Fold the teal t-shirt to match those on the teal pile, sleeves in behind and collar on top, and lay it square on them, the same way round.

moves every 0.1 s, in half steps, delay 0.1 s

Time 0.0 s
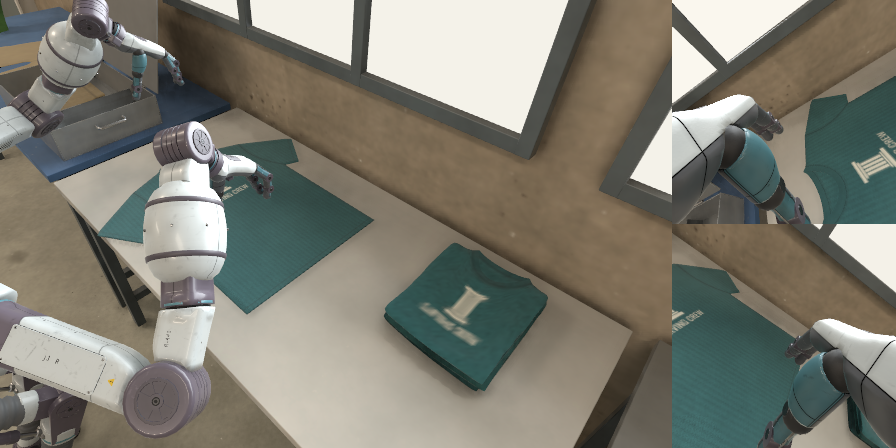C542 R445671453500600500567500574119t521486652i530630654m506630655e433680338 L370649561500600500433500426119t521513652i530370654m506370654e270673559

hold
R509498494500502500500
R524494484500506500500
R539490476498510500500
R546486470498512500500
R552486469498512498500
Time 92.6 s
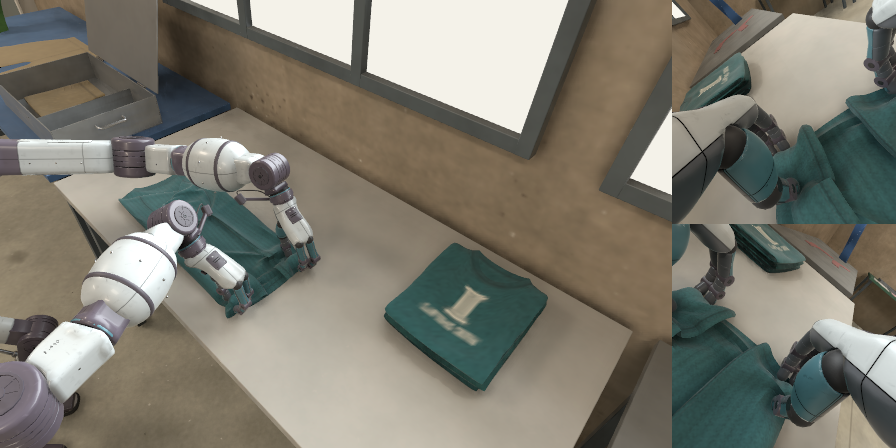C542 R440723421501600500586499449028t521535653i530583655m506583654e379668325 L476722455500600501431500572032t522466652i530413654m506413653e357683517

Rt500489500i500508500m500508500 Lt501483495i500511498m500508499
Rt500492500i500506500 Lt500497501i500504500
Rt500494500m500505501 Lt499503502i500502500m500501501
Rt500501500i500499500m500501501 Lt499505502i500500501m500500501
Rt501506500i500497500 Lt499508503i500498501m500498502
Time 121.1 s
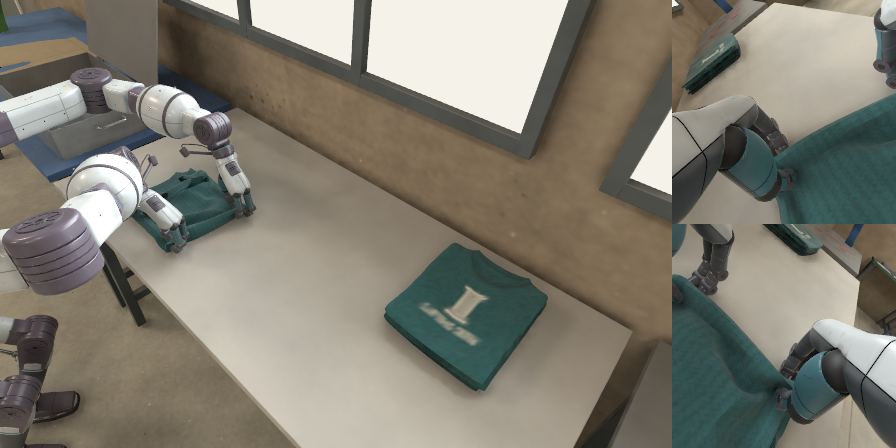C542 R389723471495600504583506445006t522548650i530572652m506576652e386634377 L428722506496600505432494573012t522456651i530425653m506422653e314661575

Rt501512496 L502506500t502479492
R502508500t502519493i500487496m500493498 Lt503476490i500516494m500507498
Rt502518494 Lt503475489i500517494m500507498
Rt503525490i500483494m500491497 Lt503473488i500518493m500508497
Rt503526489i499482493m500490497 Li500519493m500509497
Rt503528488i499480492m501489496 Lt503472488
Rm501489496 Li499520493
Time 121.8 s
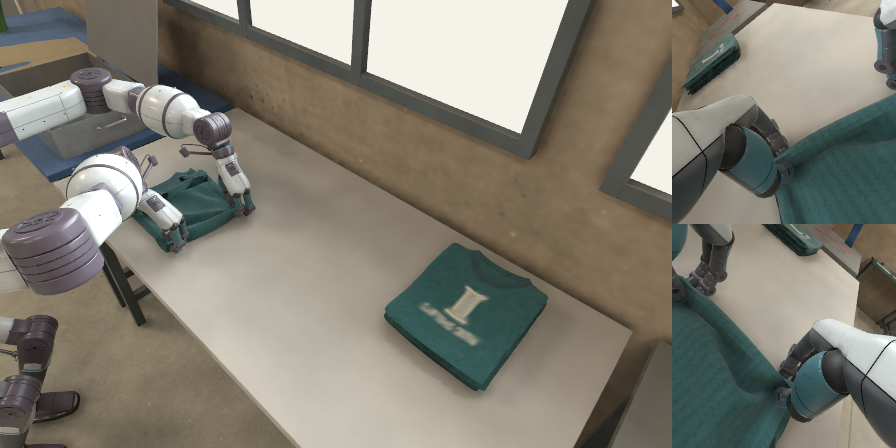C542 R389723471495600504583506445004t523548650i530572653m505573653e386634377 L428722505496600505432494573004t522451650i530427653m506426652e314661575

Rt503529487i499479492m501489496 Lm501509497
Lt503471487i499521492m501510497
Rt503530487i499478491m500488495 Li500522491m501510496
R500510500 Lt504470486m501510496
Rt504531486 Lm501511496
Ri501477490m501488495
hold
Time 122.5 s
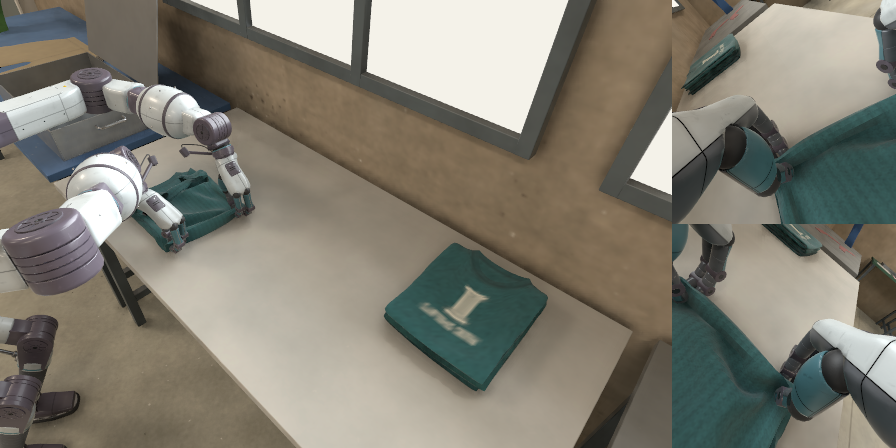C542 R389723471495600504583506445003t522549651i528572654m505572654e386634377 L428721505496600504432494573003t522451651i529427653m506427653e314661575

Lt504469486i501522491
Rm501487495
hold
Li498522491m500511495
hold
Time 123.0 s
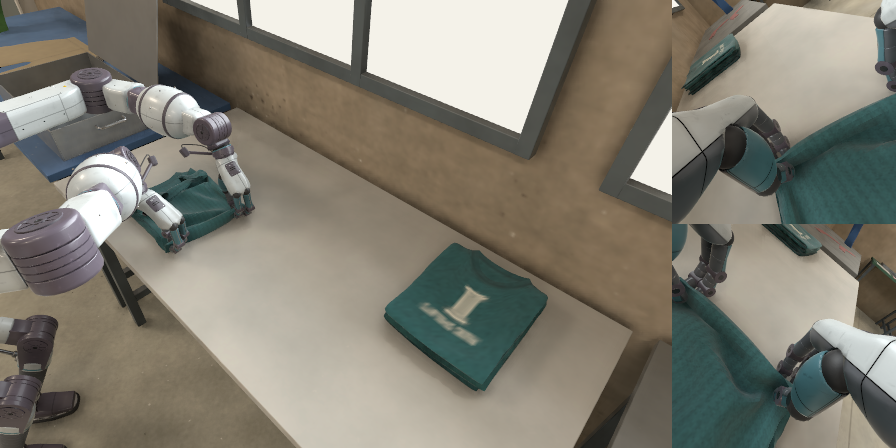C542 R389723471495600504583506445003t524548651i533571654m506572654e386634377 L428721505496600505432494573003t523451651i532427654m506427654e314661575

Rt502532485 Lt503468485
hold
R500506502 L501504504
R497496505 L499496506
R495486507e495484507 L497486507
R493478509 L495478509i499523490
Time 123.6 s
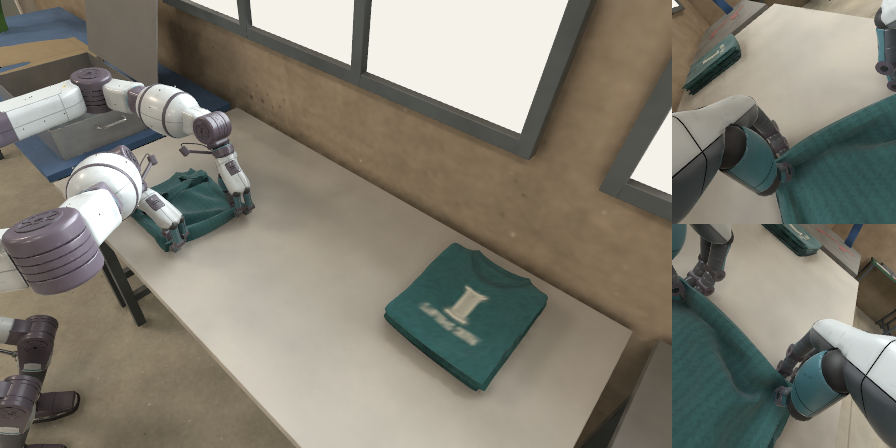C542 R389722471495600503583506445003t524548651i533571654m506572654e386633377 L428720506496600504432494573003t523451651i530427654m506428653e314661575

R493470507500498498500 L493470509
R493466507 L495464507498500498500
R493464507498498500500 L495462507i502523491e491482506
R491462508498498500500 L493462509
R491460508 L492460511
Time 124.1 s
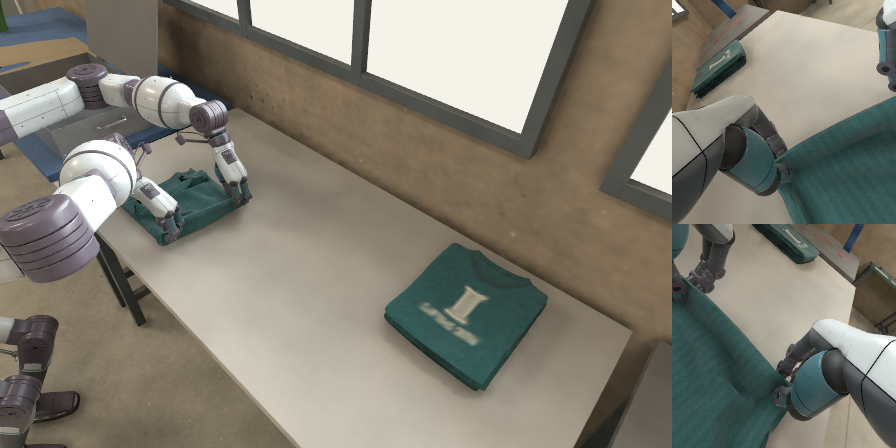C542 R387713473496600503584505446003t524548651i533571654m506572654e385628378 L426712508497600504432495573003t521451651i527427654m506428653e311658576

R489460510500498500500 L492460511
R492456511500496498500 L492454511m501511495
R491454509 L491454509498500498500
R489454510498498500500 L491454509e489480506
R490454512498498500500 L491454509
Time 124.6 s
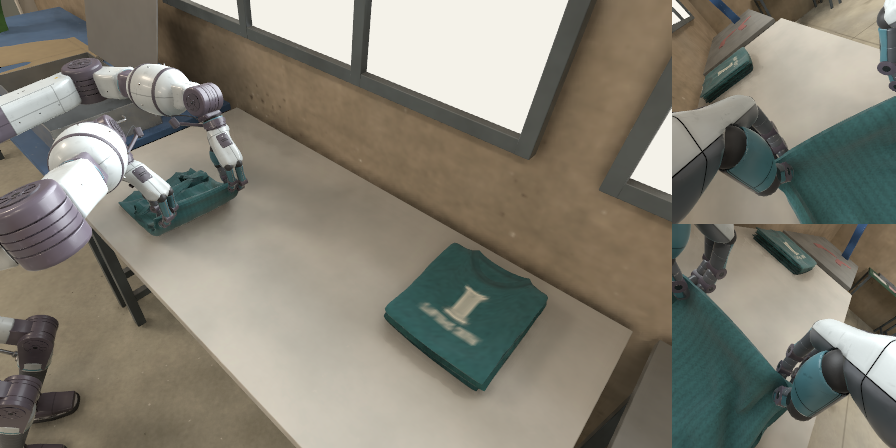C542 R384702476497600502585504448003t524548651i533571654m506572654e383622380 L424700511498600502432497573003t522451651i527428654m506428653e308654578

R489454510500496498500 L490452512i502523490
R489454508500496498500 L490454512498498500500
R491454509500496498500 L490454512
R491456509498496498500 L489454510
R491458509 L491456509500500498500e490480504
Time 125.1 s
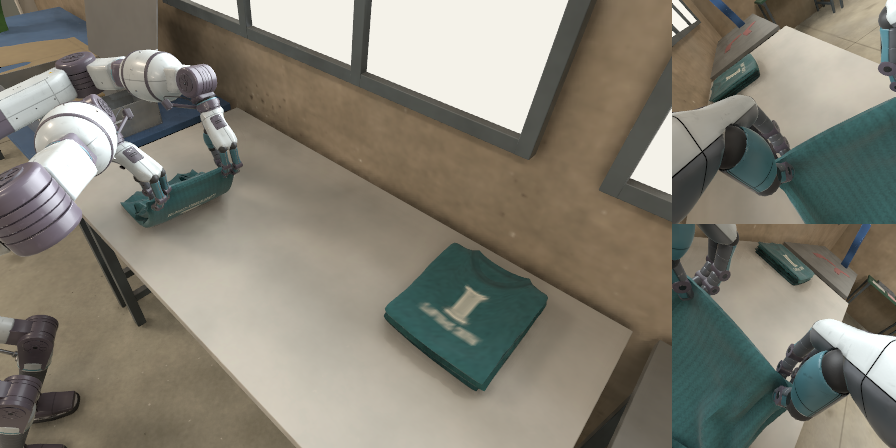C542 R382689478498600501587502451003t524548651i533571654m506572654e380615381 L421688514498600502431498572003t523451652i530428654m506428653e305650580

R493458507500496500500 L491460509500498498500
R493460507500496498500 L491462509498498498500
R493464507500496498500e488474502 L493464509
R493466509 L493466509
R495470507500496500500 L493468507500498500500
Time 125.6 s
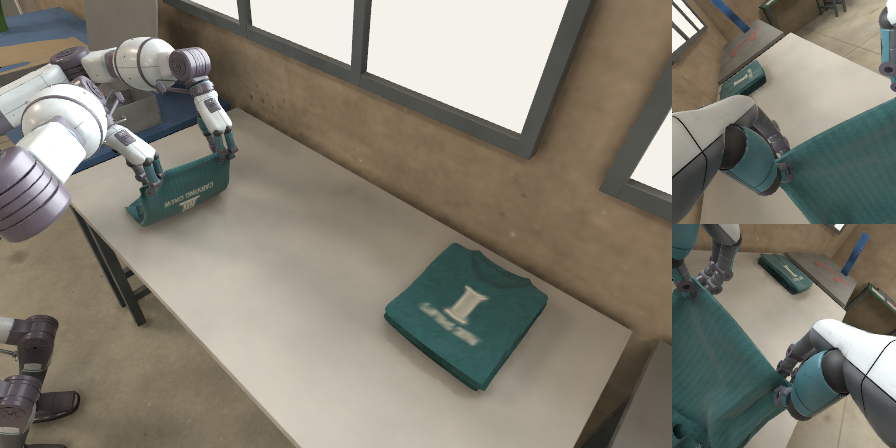C542 R380679481499600501589501454003t524548651i533571654m506572654e378609382 L419678516500600500430499572003t523451652i530428654m506428653e303646581

R497472505 L495472507
R496476503500498498500 L495476505
R496482503 L497482505
hold
hold
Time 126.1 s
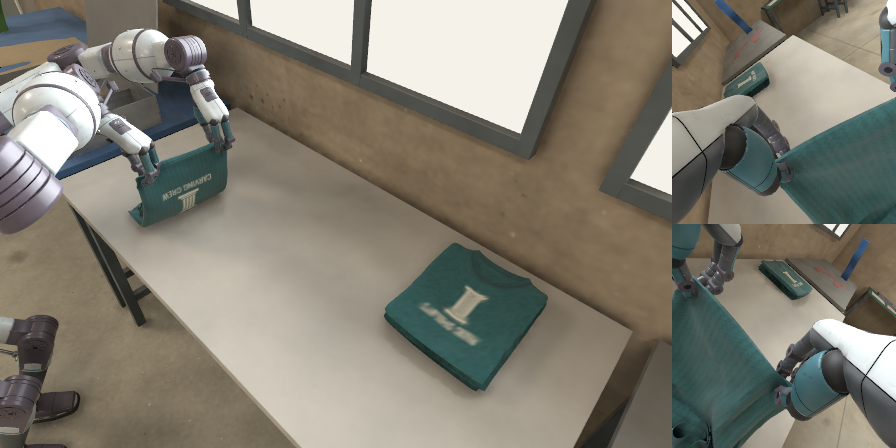C542 R379672482500600501589500455003t524548651i533571654m506572654e376605383 L418671518500600500430499571003t523451652i530428654m506428653e302645581

hold
R500500500
hold
hold
hold
hold
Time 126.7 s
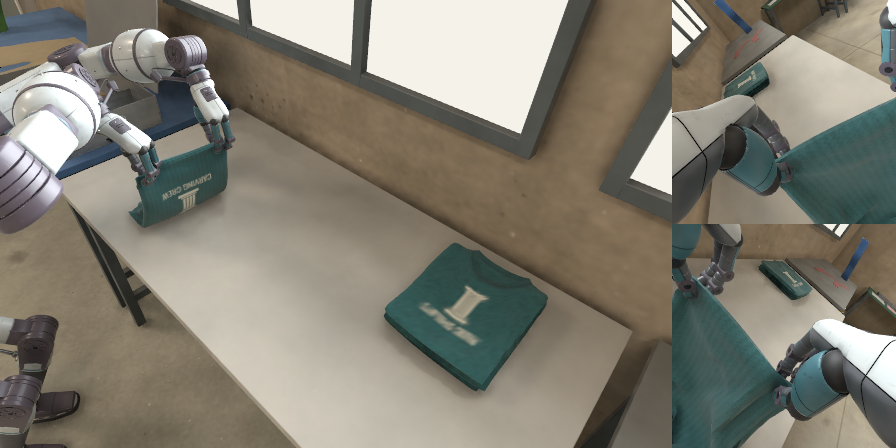C542 R379672482500600500589500455003t524548651i533571654m506572654e376605383 L418671518500600500430499571003t523451652i530428654m506428653e302644581

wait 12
R500492500498498500500 L498492500498500498500e492492503
R500484498498496498500 L498484500498498498500
R500478498500496498500 L498478502
R500476498500496498500 L498476500500498498500
R502476498500494498500 L498476500500498498500
R502476498500494498500 L498476502498498498500
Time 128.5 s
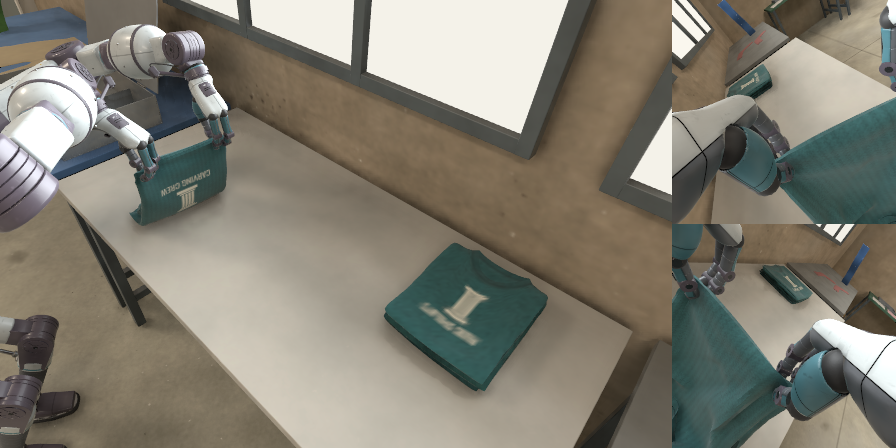C542 R379668481501600499591499458003t524548651i533571654m506572654e375603382 L418667518501600499429501570003t523451652i530428654m506428653e301643581

R502476498500496498500 L498474502498496498500
R504474497500496498500 L498472502498496498500
R503472495499494496500 L498472502498496498500
R503470495497492496500 L498472502497494496500
R503470495497494496500e490478489 L496470501497494496500
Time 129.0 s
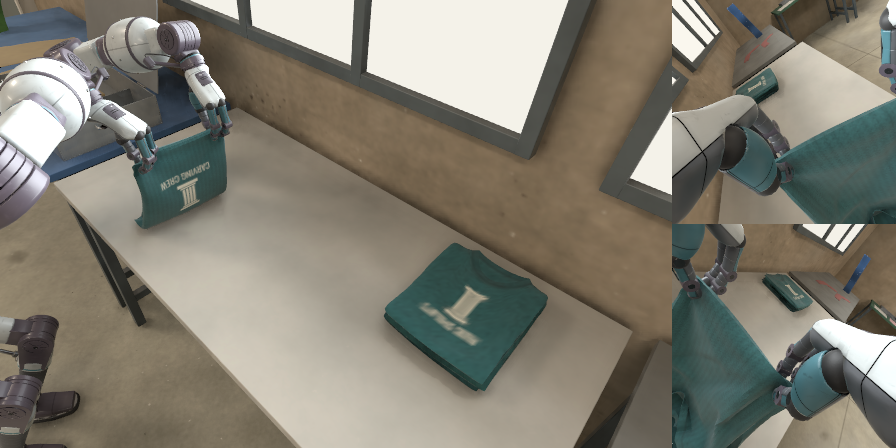C542 R380662481503600499593496462003t524548651i533571654m506572654e373600380 L417660518502600497427503568003t523451652i530428654m506428653e300641581

R503470495499494496500e490478487 L496470503497494496500
R505470493499492496500 L496470503497494496500
R505470491499492496500 L496470503497494496500
R507470491499492494500 L496468501497492496500
R507470493499492494500 L494470501495492495500
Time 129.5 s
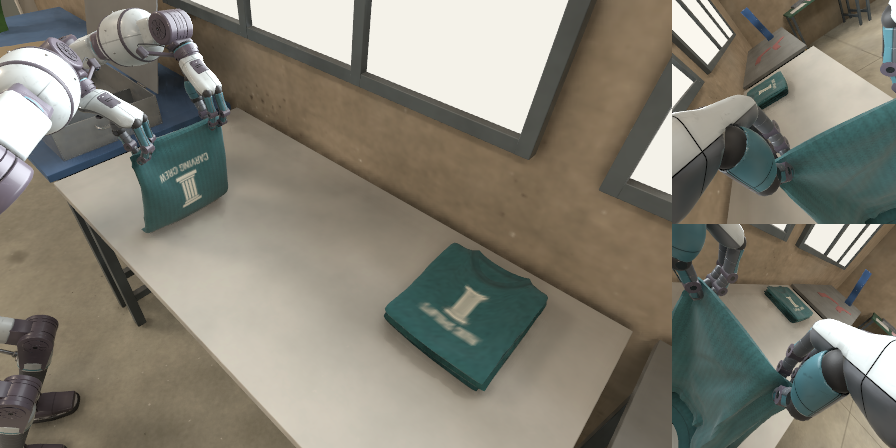C542 R381654479507600498595493468003t525548651i533571654m506571654e371595376 L417653519506600495423508564003t523451651i531428654m506428653e298639582

R507470493497492494500 L494470503495492495500e486490504
R507468491497492492500 L494470503497492494500e485488505
R508468489499490492500 L496470499497490494500e486492504
R514468484499490492500 L497470496495488493500e486492504
R519470479498492490500m501487494 L499470494494488491500
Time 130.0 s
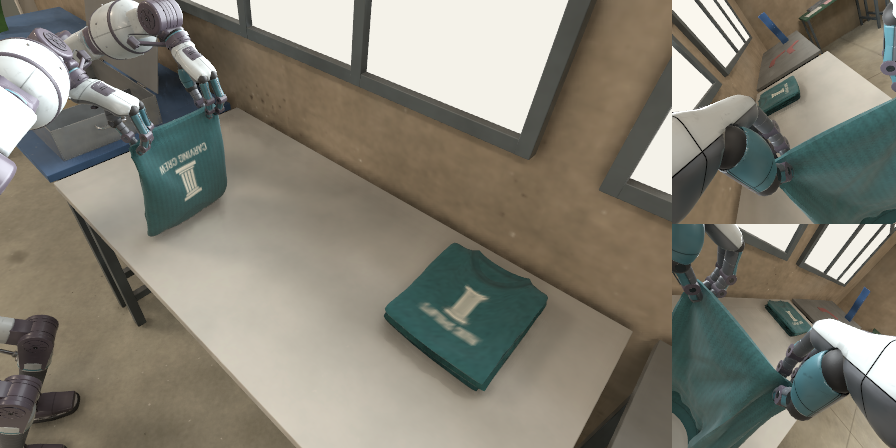C542 R384645477513599497596486476002t525548651i533571654m506571654e369591372 L416644519511599492419514557003t522451651i531428654m506428654e294637583

R523470476498492490500 L501468492494488491500
R524470474498490488500 L502470488494486491500
R527470469498490488500 L503470483494486489500
R529472465498490488500 L503470481494484489500
R533472464500490488500 L503472481494484489500
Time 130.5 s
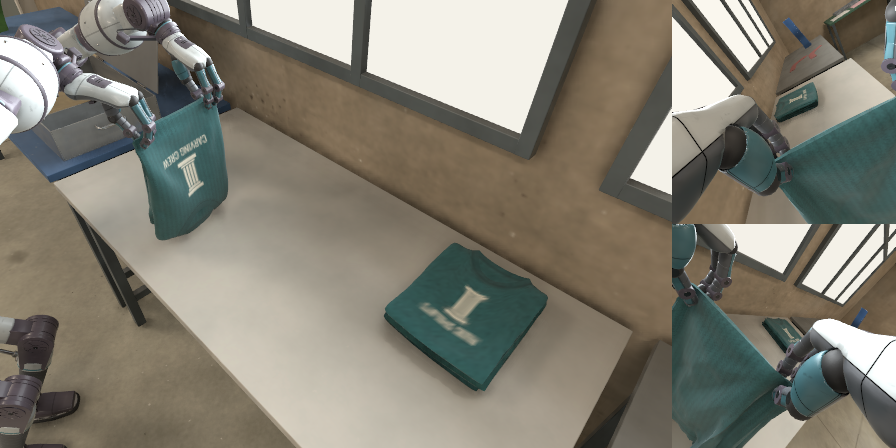C542 R390637470523597496596477485002t525548651i533571654m506571654e367589362 L416636516520597489414523546003t522451651i531428654m506428654e291635584

R535474464500490488500 L505474479494484489500
R535476466498492488500 L506476477496484486500
R535480466498492488500e503516453 L506478477496484488500e496486499
R533482466500490490500e512534451 L505482479496486490500t505468485e498484498
R533486466501490492500e510534450 L504484477499486492500
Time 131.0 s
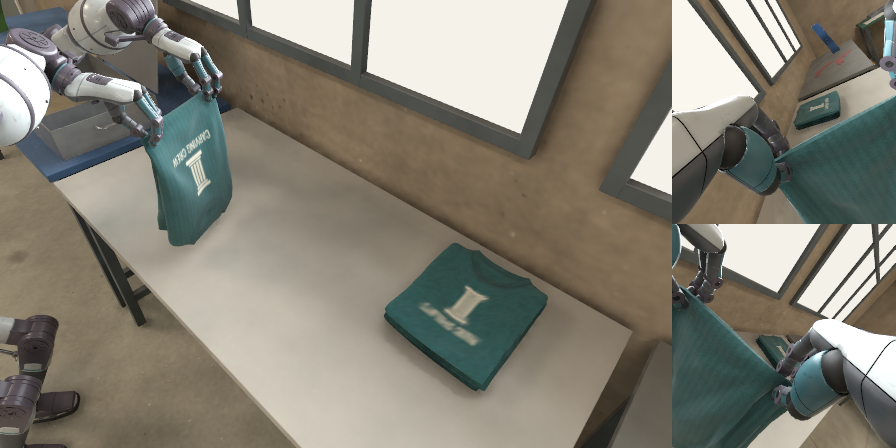C542 R400631461534594497594466493002t525549651i533571654m506571654e366590349 L418629510532594488411534531003t521451651i531428654m506427654e290633584

R533486468501490492500e503524453 L504488477499486492500
R534486470501490492500e507532454 L504488477499486492500
R532486471501488492500e513546453 L502486477499486492500
R532490471501490492500e509542456 L504488477499486492500
R534490470501490494500i496477490e499528458 L506490477499486492500
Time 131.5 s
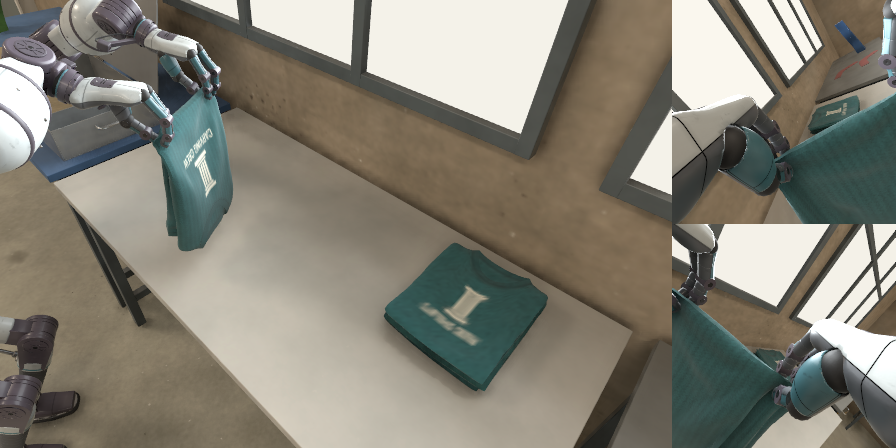C542 R409627453541591501591459502002t525549651i533571654m506571654e368600337 L419626504540591492411540519003t521451651i531428654m506427654e292629583

R532488473501490494500e504536459 L506490475499488494500
R530490473501490494500e508546462 L504488473499488494500
R532492473501490494500e504542463 L504490475501488494500
R532492473501490494500t501532485 L506492475501488494500
R528492473501490494500 L506492475501488496500
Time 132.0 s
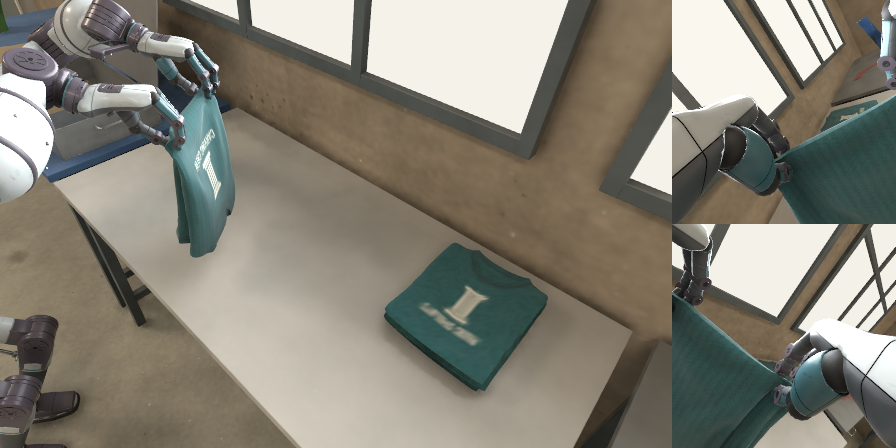C542 R418624445545589505588454510002t526548651i535570654m506571654e369610326 L421623498546589496411546508003t520450651i531428654m506427654e296626580

R528492473501492496500 L504492475499488496500
R528494475501492496500 L504492475499490496500
R529496477501490496500 L506494477501490496500
R527498479501490496500 L506496477501490496500
R525496480502492498500 L504498475499492496500e520484483
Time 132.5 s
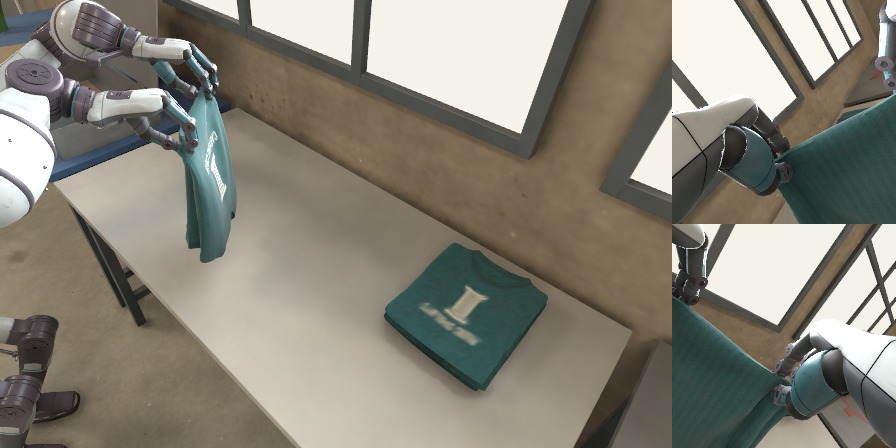C542 R426622439548587509585451517002t526549651i536570654m506571654e367615317 L423621492549587500413549500003t520450651i531428654m506427654e301623576

R523496480502494498500 L505498479499492496500e516484485
R521496480502494498500 L505496481502492498500
R521498482501492496500 L505498479502492498500
R521500482502492498500 L505498481500492498500e526504486
R520500483502494498500 L505500481500494498500e528512487
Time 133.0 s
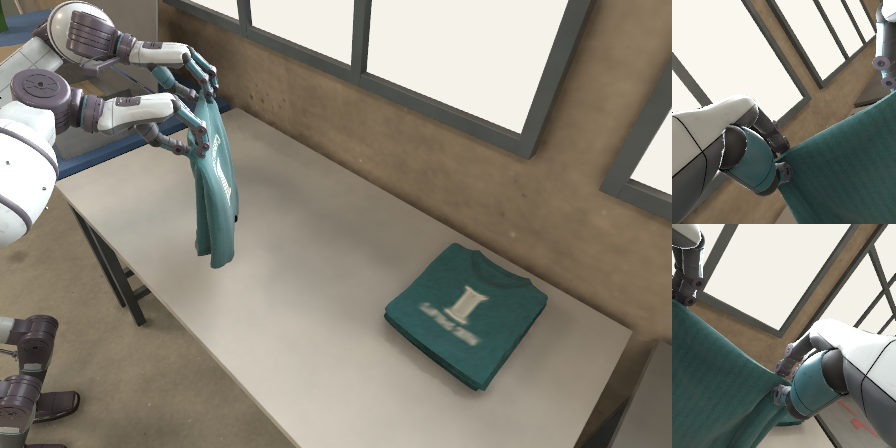C542 R432621434550586513583449522001t526549651i536570654m506571654e365620310 L424620486551586504415552493003t520450651i531428654m506427654e307619572

R518498485500496498500 L504500485500494498500e526512488
hold
R502500500500498500500 L499500496
L500498500
hold
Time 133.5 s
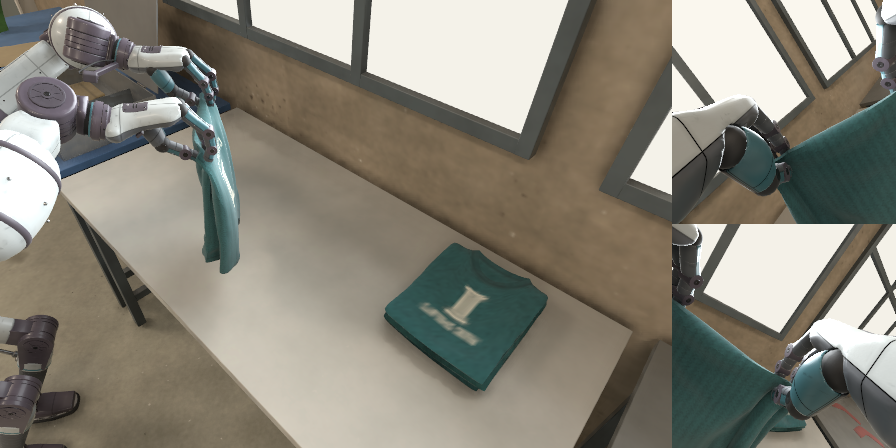C542 R436621431550585515582448525001t526549651i536570654m506570654e364622307 L425620483552585506415552490003t520450651i531428654m506426654e312621570

hold
hold
hold
hold
hold
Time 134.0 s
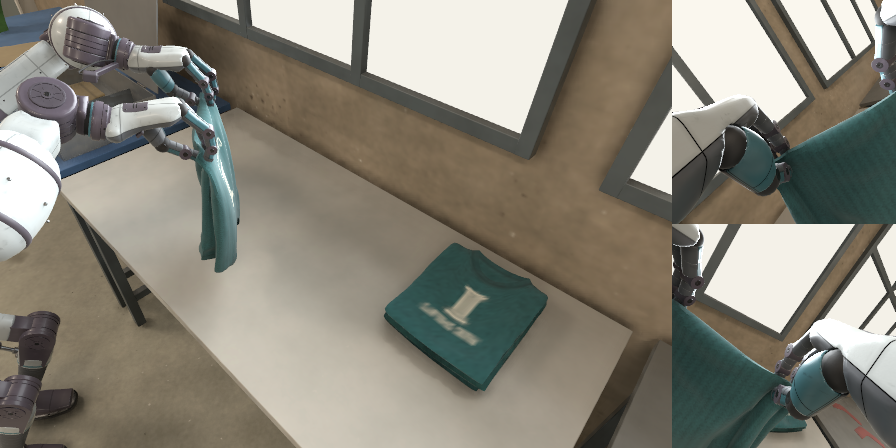C542 R436621431550585515581448525001t526549651i536570654m506570654e364622307 L425620483552585506415552490003t520450651i531428654m506426654e312621569

hold
B500499500
B501497501
B502495502
B502494502
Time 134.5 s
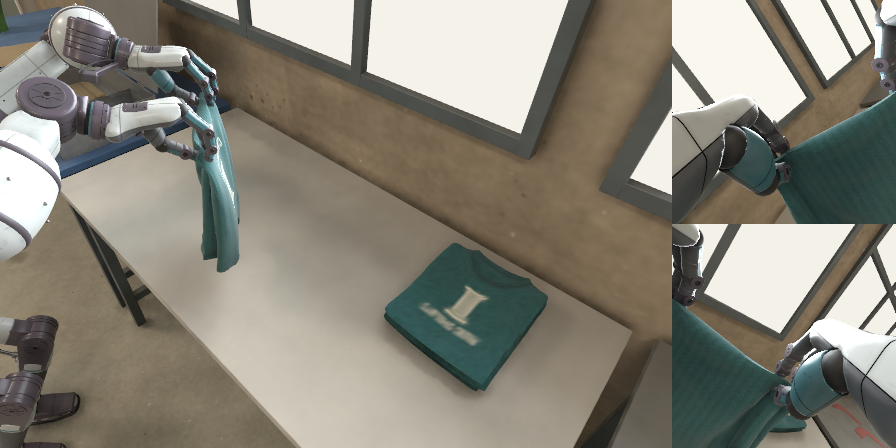C542 R436621431550585515581448525001t526549651i536570654m506570654e364622307 L425620483552585506416552490003t520450651i531428654m506426654e312621569

B503493502
B503491503
B504489504
B504488504
B504487504
